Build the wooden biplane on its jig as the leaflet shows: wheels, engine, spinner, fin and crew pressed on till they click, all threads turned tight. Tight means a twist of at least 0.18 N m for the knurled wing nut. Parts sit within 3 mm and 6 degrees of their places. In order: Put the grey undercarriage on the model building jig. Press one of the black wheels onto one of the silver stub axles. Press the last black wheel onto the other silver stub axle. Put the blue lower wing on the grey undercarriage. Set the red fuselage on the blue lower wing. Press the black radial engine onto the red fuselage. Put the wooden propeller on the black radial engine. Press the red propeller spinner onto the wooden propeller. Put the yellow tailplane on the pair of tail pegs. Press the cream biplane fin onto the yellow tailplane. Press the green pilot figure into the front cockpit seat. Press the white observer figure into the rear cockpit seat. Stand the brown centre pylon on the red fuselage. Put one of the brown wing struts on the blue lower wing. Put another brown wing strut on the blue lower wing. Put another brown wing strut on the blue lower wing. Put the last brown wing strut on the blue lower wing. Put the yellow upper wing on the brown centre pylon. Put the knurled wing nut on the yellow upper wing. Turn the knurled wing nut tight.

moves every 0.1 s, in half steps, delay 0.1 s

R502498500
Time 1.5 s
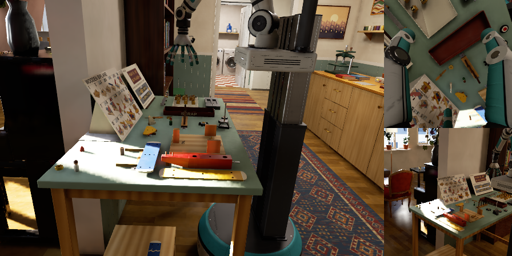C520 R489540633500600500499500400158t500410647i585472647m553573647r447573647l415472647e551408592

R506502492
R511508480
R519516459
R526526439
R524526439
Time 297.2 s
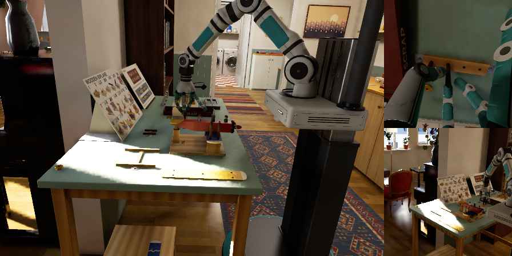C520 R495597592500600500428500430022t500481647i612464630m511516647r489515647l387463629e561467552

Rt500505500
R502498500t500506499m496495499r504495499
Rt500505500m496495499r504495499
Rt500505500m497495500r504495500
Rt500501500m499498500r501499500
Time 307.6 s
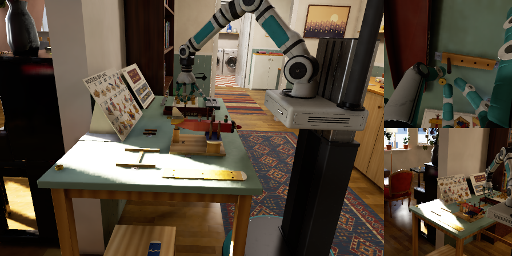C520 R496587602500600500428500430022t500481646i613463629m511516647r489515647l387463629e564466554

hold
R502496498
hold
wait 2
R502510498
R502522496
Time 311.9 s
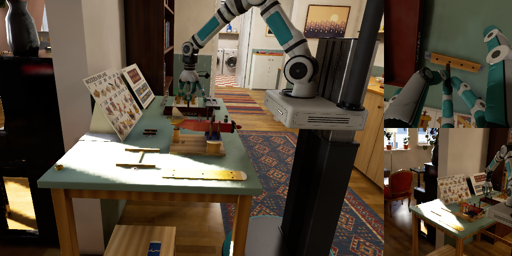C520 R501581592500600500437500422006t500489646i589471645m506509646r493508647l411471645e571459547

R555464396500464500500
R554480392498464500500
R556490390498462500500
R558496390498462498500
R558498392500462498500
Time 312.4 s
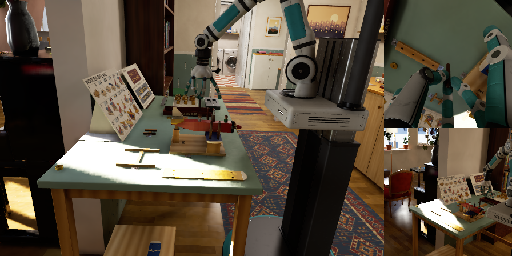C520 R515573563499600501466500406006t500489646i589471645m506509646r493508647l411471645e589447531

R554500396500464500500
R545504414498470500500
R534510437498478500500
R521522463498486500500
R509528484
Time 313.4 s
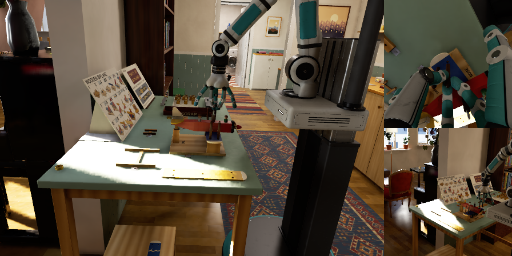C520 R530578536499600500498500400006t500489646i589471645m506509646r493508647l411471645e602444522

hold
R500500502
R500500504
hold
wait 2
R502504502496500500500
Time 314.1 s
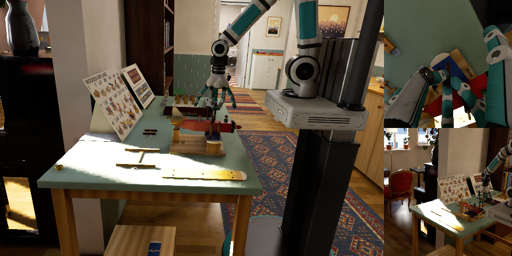C520 R530578537499600500498500400006t500489646i589471645m506509646r493508647l411471645e601444522

R502510504494500500500
R500510506
R500508504498500500500
R502508502
R502508500
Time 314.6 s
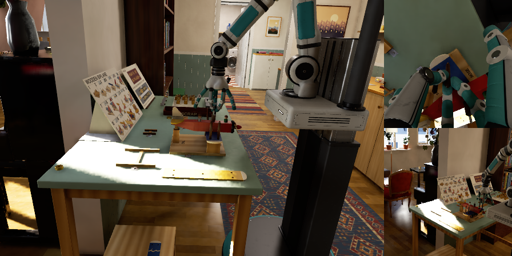C520 R530581537499600497498497400006t500489646i589471645m506509646r493508647l411471645e599444523

R502504500
hold
hold
R502502502
R502504502
hold
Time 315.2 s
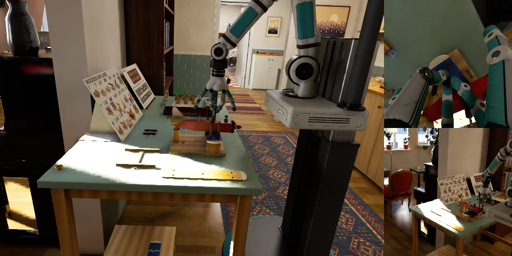C520 R530582537499600497498497400006t500489646i589471645m506509646r493508647l411471645e598444523

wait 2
Rt500504498m498497498r501498499
R500500500t500501500m500499500r500499500
Rt500499500m500501500r500501500
Rm501501500r500501500
R502500502t500499499r499501499
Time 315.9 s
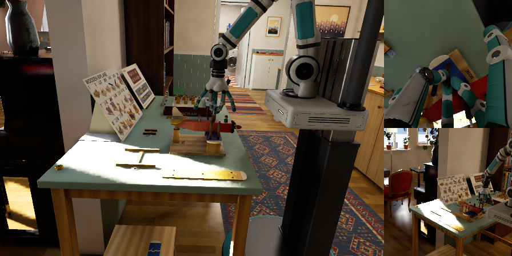C520 R530582537499600497498497400008t500488647i589471645m507509647r492509647l411471645e597445523

Rt500499500m501501500
Rt500495500i502500499m503504500r497504500l498499499
Rt500494500i512496493m504505500r497506500l488496493
Ri517495489l484495491
Ri517494488l484495490
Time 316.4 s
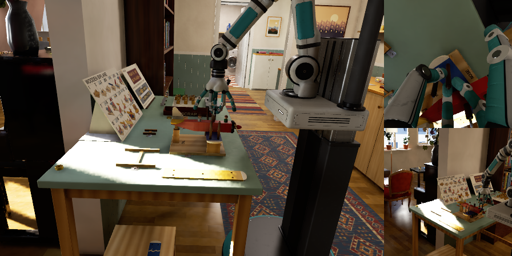C520 R530582537499600497498497400016t500483646i592470644m509513647r490512646l408470644e597445523

Ri511496491l488496491
Ri507498494
R502494502i505499497l496499496
R502486502l497499497
R502474502i502499499l497499497
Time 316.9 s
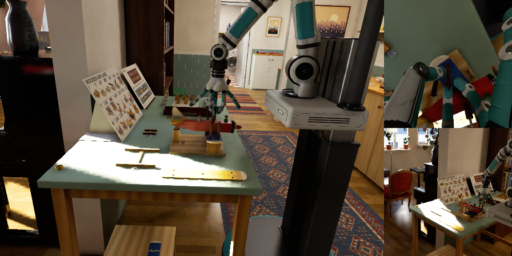C520 R530582537499600497498497400022t500481646i611464631m511515647r489515646l390464632e598445523

R502462502
R502460502
R500468502l497499497
R500480502
Ri501500499
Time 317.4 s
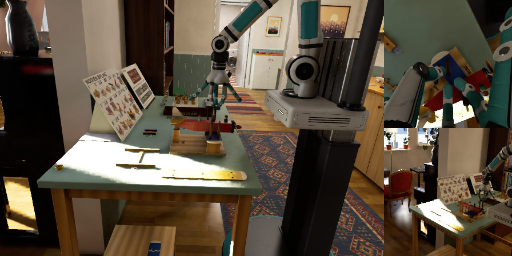C520 R530574537499600497498497400022t500481646i612463630m511515647r489515646l389464631e605444522

hold
hold
Rt500496502m502503501r498503502
Rt500479507i502499498m512517506r488517506
Rt500456507m527537506r473537506
Rt500444500m532544502r466548500
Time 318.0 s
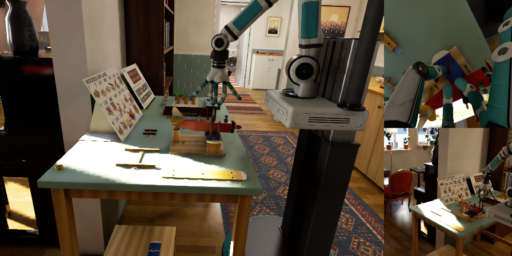C520 R530573537499600497498497400034t500474649i611464631m515520649r485520649l389464631e606443522

Rt500452494i501500499m529541495r471541495
Rt500471493m519526493r482525493
hold
hold
hold
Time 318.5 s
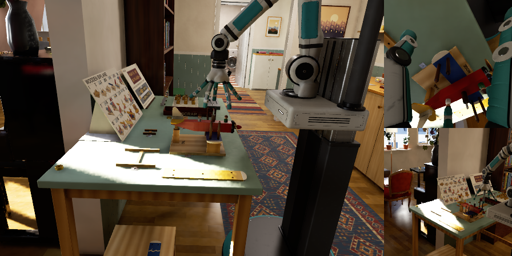C520 R530573537499600497498497400158t500411647i611464631m552571648r448571648l389464631e606443522

Ri502499498m500501499
R500496494t500507500m498498500r502497500l499500498
R497490480t500510500m496495500r504494500
R493478460t500511500i501500499m495492500r505492500
R488468436t500509499m494492499r506492499l497499497
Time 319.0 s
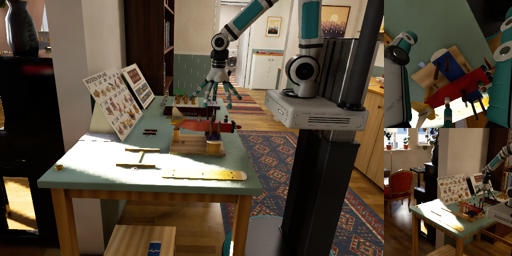C520 R530572535499600497498497400154t500417647i613463629m551570647r450569647l390464632e606443521

R485464418t500507499m494492499r506492499
R483466413500500498500t500505500m494492500r506492500
R481468411t500505500m494492500r506492500
R481474409t500505500m494491500r506491500
R481480407500500500500t500507500m493491500r507491500
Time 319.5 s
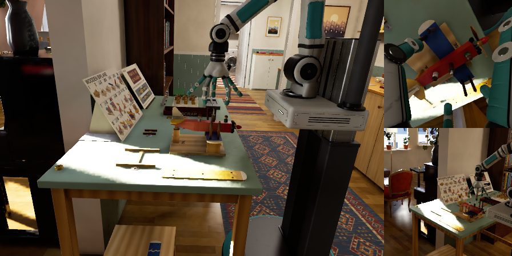C520 R525563514500600499498499400125t500428647i611464631m541557647r459556647l390465632e610443520

R483488405t500507500m493491500r507491500
R483496405t500508500m493491500r507491500
R481502405t500508500m493491500r507491500
R481514407t500508500m493491500r507490500
R483528411t500508500m497496500r503496500
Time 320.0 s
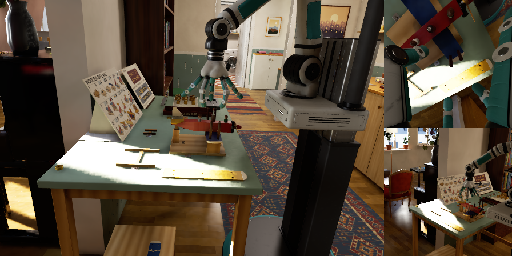C520 R520561487500600500498500400095t500440647i611464631m531543647r469543647l390465632e602444516

R483542417t500508500m497496500r503496500
R483554423500502500500t500509500m498497500
R488564430t500501500m499498500r501499500
R490572438t500508498i500500499m495492498r505492498l498499498
R490576444t500502500i502499498m499499500r500499500l497499497
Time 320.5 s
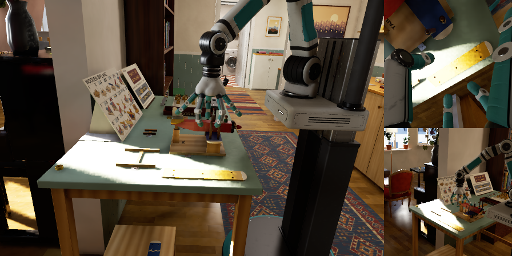C520 R516573464500600501497501400077t500451647i611464631m526537647r474537647l390465632e586449505

R488578444t500504500i502499498
R490578446i504499496l496499496
R492578452i502500498m501501500r499501500
R495566466
R499548484
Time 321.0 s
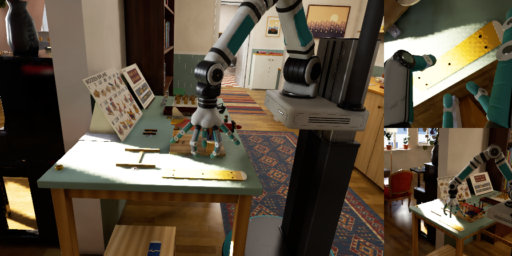C520 R513595449500600500497500400072t500455646i613463629m525535647r474535647l390464632e571459490

R502528498
R502512502
R500500502500500500500
hold
hold
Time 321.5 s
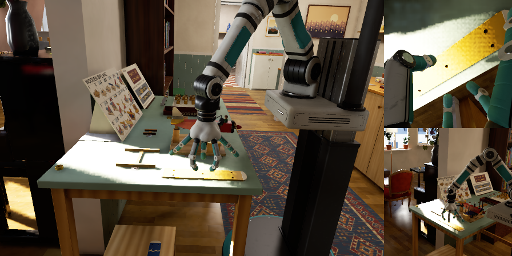C520 R513602447500600500497500400072t500455646i613464629m526535647r474535646l390464632e567463487

R502512502506500500500
R502526500514500500500
R502536500514500500500
R502538500512500500500
R502532502
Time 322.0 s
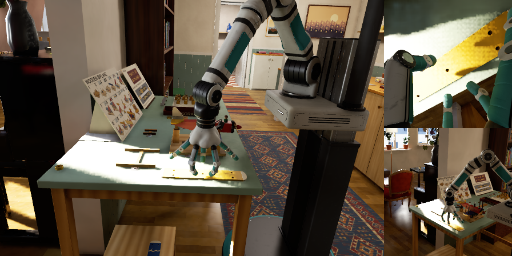C520 R512607447501600508497508400072t500455646i613464629m526535647r474535646l390464632e565467483

R500524502
R502522502
R502528504t500503498m498500498r501500498l497499497
R504528506t500506494m496498495r503498495
Rm495497494r504498494
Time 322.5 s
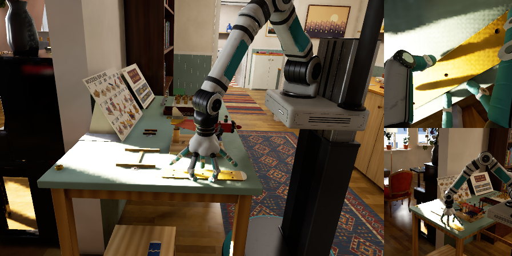C520 R512612446500600508497508400069t500456646i613464629m527532644r475532644l390464632e562471480

R504520510506500500500t500505494m493496494r505497494l498499498
Rt500506494m495496494r504496494
Rt500505495m499500500r500499500
Rt500505496
Rt500506499i499500501m496495499r503495499
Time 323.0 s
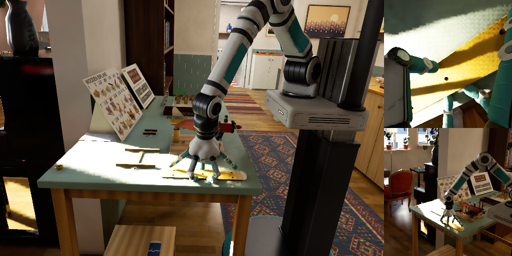C520 R512614446500600510497510401057t500463637i613464629m522530635r479530635l389464631e562472479

Rt500514496i495501505m492489494r508488494l501500501
Rt500523491i494502505m488483490r512483490l504501503
Rt500525488i494502505m487480488r513480488l507502506
Rt500525487i494502505m490480488r511480488l506502505
Ri494502505m492480489r508480489l506502505
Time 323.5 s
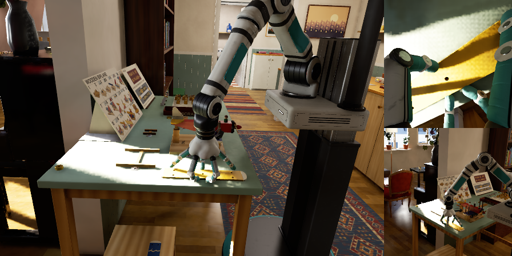C520 R512614446500599511497511401055t500463638i607465634m517530635r483530635l393465634e562472479

Ri494502505m495480489r505480489l505502504
Ri494502504m496480490r504480490
hold
Rm497480490r502480490l502501502
Rt500527485i494502504m498479490r501479490
R504504506
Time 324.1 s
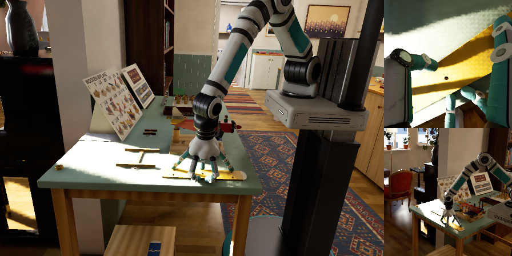C520 R512614446500599512497512401053t500462639i601467639m516529634r485529634l398467639e562472479

R504500506i493502504m499479491r500479491
R504492506
R504482504t500528483m501480491r499480491l502501502
R502476502i494502503m502481492r499482492
R502476502t500530481i494503503m503482493r498483493
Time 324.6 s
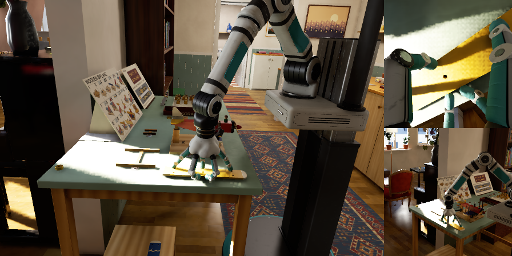C520 R512612447500599511497511401051t500459641i597468641m515526634r485526633l399467639e563471480

R502484502
Rt500531480i494503504m504482493r496483494
hold
Ri494503503m506482494r495483495
R498496502i496502502r494483495l501501500
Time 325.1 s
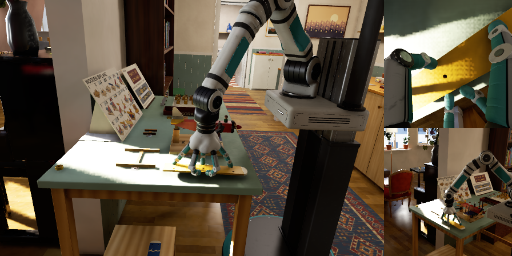C520 R512610447500599511497511401051t500459641i595468642m515526634r485526633l400467640e564469481

R488488508498510500500
R473478517498524502500t500532479i494503503m505482493
R443464532498544502500
R419452545496562502500m505482493r495483493
R404454555496574502500
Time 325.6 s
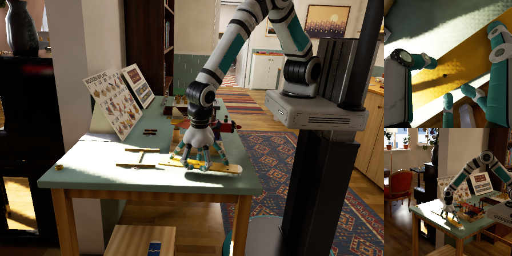C520 R505605450501600509479509403053t500459642i594469642m518525635r482525635l401467640e562469484

R396466558498580502500t500532478m506482494r494483494
R394482558498582500500
R394496558498582500500
R394512558500582500500
R398522557500580500500
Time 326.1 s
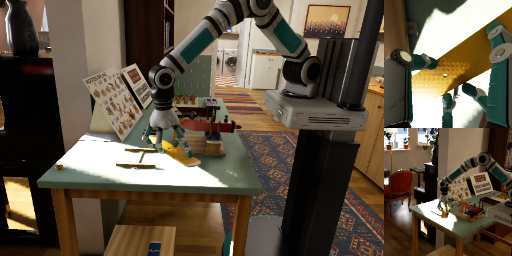C520 R477598464506600504418507443054t500459642i594469642m520525636r480525635l401468641e550476494

R412528549500570500500
R429528540502558500500
R457528525502536500500t500532477m505482493r496483494
R480524515500518502500
R494518506
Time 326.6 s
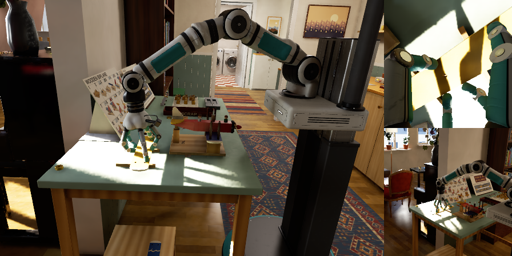C520 R455606476509600500400509499054t500460642i594469643m520525636r480525636l401468641e536494499

R500512502
R502508500
R504506502
hold
R502500502
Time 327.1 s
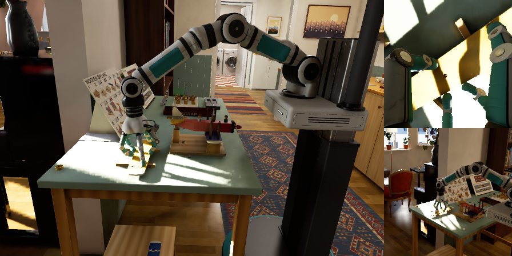C520 R454610476508600500400508501054t500460641i594469642m520525636r480526636l401468641e534496499

Rt500532476m504482493
hold
Rt500525485i496501502m498488495r502489496l498499498
Rt500509496i499500501m500495499r500496499l499500500
Rt500499500i499500500m500500501r500500501
Rt500498501i499500500
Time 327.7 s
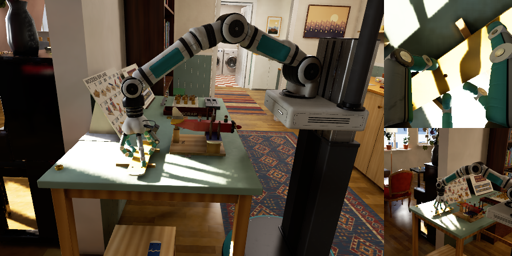C520 R454610476508600500400508501056t500461641i594469642m522526637r479526637l401468641e534496499

Rm501501502r499501502l502500501
Rt500498502l501500501
Rt500497504i501500500m503503505r497503505
Rt500493507i507498497m504507508r496507508l495498496
Rt500490506i511497494m505509507r495509507l491497493
Rt500489504i512497491
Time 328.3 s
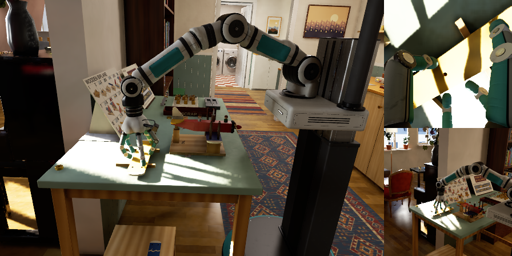C520 R454609476508600500400508501066t500459645i599467640m526532645r474532645l399467639e534496499

Rt500488503i509498493m501504501r499504501l491497492
Rt500496500i508498493l493498494
R502494502t500502499m500502500
R502486502t500505498i503499497
R502474502
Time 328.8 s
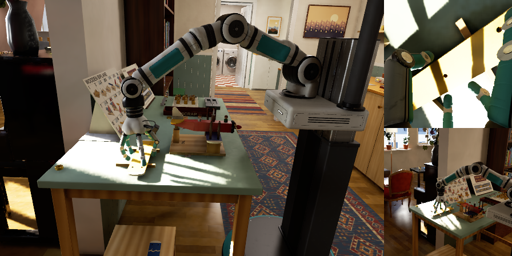C520 R454610476508600500400508501079t500450648i611464630m528537647r473537647l388464630e534496499

R502462502500500506500
R502454502500500510500
R504456502500500510500
R504466502500500510500
R502482502
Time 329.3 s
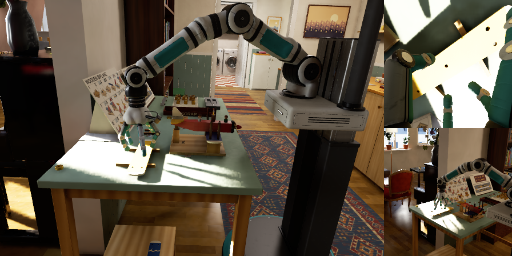C520 R454600476502600500400502501078t500453647i612464629m528538647r473537647l387464630e538488500

hold
hold
hold
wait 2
R504496500
hold
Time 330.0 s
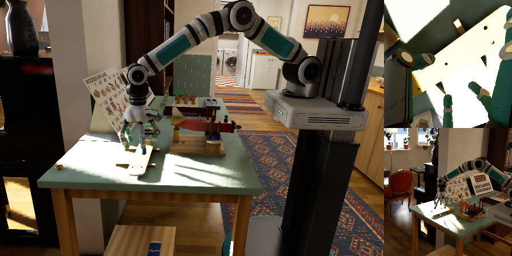C520 R454599476500600500400500501078t500453647i612464629m528538647r473537647l387464630e540486500

R502496502
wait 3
Rt500498501m501502501r498502501
Rt500488503m507510503r492511503
Rt500473503m514520503r485521503
Rt500466500m521529499r479530499
Rt500473497
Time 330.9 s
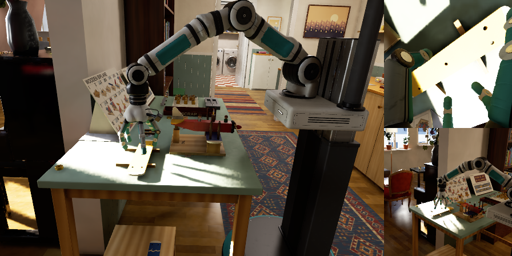C520 R454599476500600500400500501103t500439650i612464629m535548650r465548650l387464630e540486500

Rt500484497m512516497r489515497
Rt500491498r495507498
hold
Rt500499499
R506496502t500510500m498497500r502498500
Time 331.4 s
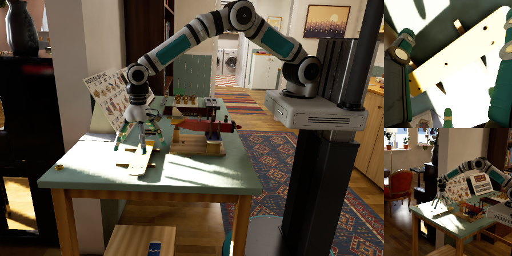C520 R454599476500600500400500501158t500409647i612464629m553573647r448572647l387464630e540486500

R512490500t500513500m495494500r504495500
R512494500t500512500m494492500r505492500
R506510500t500508499m494492499r506492499
R504518502t500506500m494492499r506492499
Rt500504500m494492499r506492499
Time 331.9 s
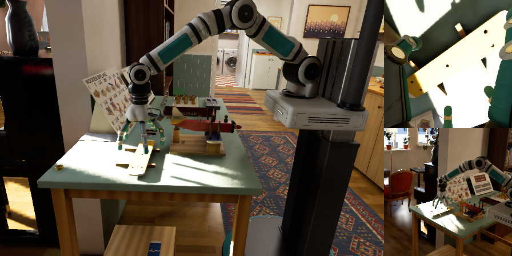C520 R456599476500600500400500501140t500424647i612464629m547564647r453564647l387464630e541485500

R502498502t500504500m494492500r506492500
Rt500505500m494492500r506491500
Rt500506500m494491500r506491500
Rt500507500m493491500r507490500
Rt500508500m493491500r507491500
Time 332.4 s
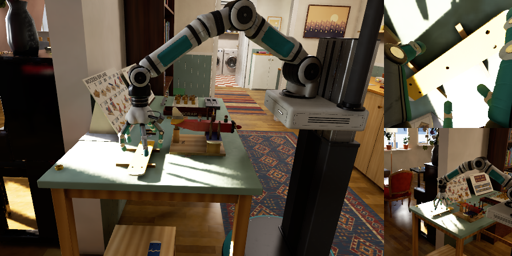C520 R456600476500600500400500501114t500432647i612464629m537551647r463551646l387464630e540485500

Rt500508500m493491500r507490500
Rt500508500m494491500r506491500
Rt500508500m497496500r503496500
Rt500508500m497496500r502497500
Rt500509500
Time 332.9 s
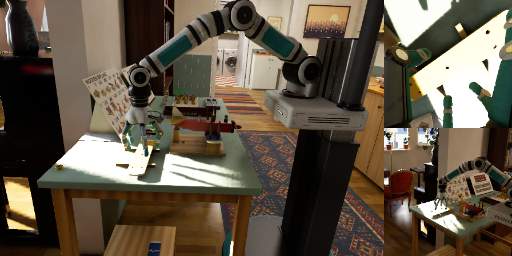C520 R456600476500600500400500501085t500445647i612464629m528539647r472539646l387464630e540485500

Rt500505500
Rt500502500m500499500
Rt500503499i498500502m498497499r502497499l501500501
Rt500501500i501500500m500499500r501499500l500500499
Rt500502500i500499500m499499500r501499500
Ri501500499m501501500r499501500
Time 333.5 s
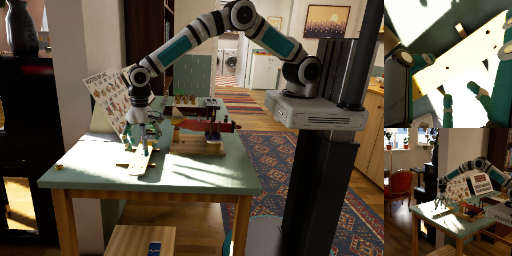C520 R456600476500600500400500501074t500454646i612464630m526536646r474536646l388464630e540485500

Rl498499498
Rl498499498
hold
Rl496499496
R502500502
R502508502
R502518502l498499498
R502532500
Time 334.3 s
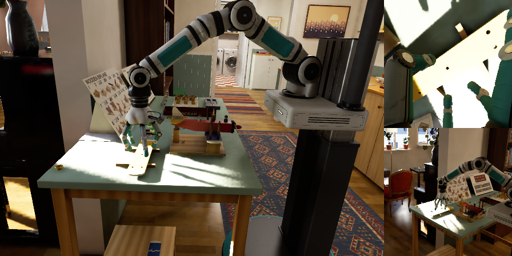C520 R456601476500600500400500501075t500455646i613464629m527537646r473537646l390465632e540486500

R504542500
R504536502l496499496
R502522502
R500510502
hold
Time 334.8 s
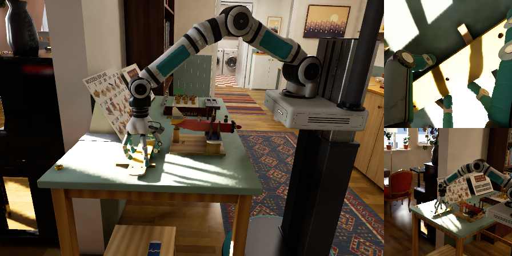C520 R456610476500600500400500501075t500455646i613464629m527537646r473537646l390465632e537491499

hold
Rt500501500m499499500l497499497
Rt500505500m497497500r503497500
Rt500508500m495494500r505494500
Rt500510500m494492500r506492500
Rt500505500m498496500r505492500
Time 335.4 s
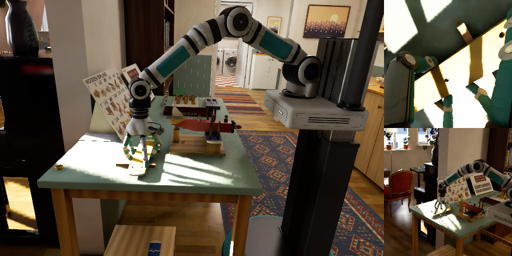C520 R456611476500600500400500501066t500460647i613464629m524533647r476534646l390465632e537491499

Rt500502499i498500502m500499500r499500500l498499498
Ri496501504m500499499l499499499
Ri495501505l500500499
Ri497501503m500499499r500499499
R502492502l501500500
R502486502
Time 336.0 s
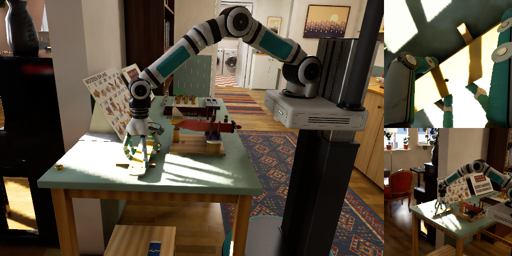C520 R456611476500600500400500501066t500460647i609465633m524533647r476534647l392465634e537491499

R502472502
R502462502
R502462502
R504470502
R502482502
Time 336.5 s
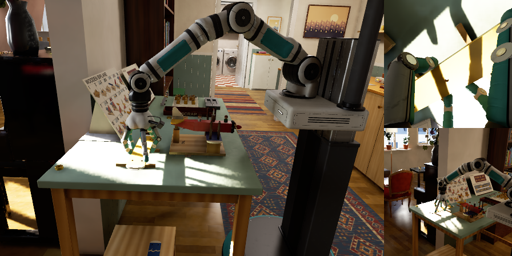C520 R456604476500600500400500501066t500460647i608465633m524534646r476534646l396466636e539487499

hold
hold
hold
R506480504
R508460506
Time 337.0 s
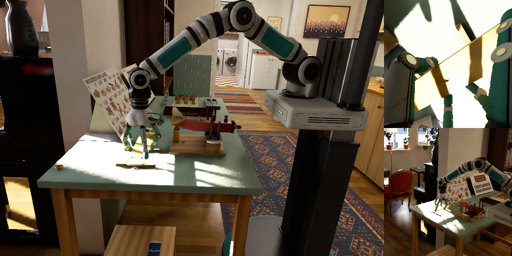C520 R456602476500600500400500501066t500460647i608465633m524534646r476534646l396466636e540486499

R512430508
R520406509
R529390515
R537388521
R555398528
